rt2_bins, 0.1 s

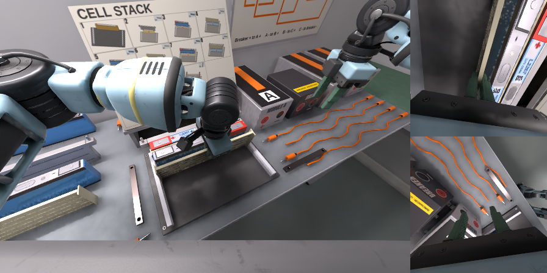R 564 -362 187, 1 0 -100, -100 7 -1, 50. L 445 -12 83, 16 8 -98, 89 42 18, 8. Base. Head 0 50. Camera 185 0 459, 64 0 -77, 0 -100 0

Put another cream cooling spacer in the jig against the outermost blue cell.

0 128 128 128 128 128 128 139 130 129 128 128 128 128 255 128 128 128 128 128
